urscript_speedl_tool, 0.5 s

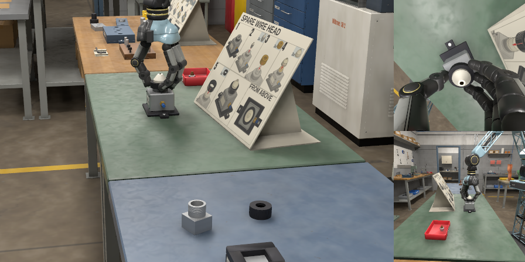R -103 467 1797, 1 100 0, 95 0 -31, 49, tips 0 -33 175, 30 26 176, 0 39 178, -30 22 176. Camera 1436, 0 32 95, 100 -1 0

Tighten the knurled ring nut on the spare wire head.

speedl(in_tool([0.006, 0.000, 0.000, 0.01, 0.00, 1.81]), a=5)
rq_move(197)
set_thumb([0.000, 0.000, 0.000])
set_index([0.000, 0.000, 0.000])
set_middle([0.000, 0.000, 0.000])
set_ring([0.000, -0.002, -0.001])
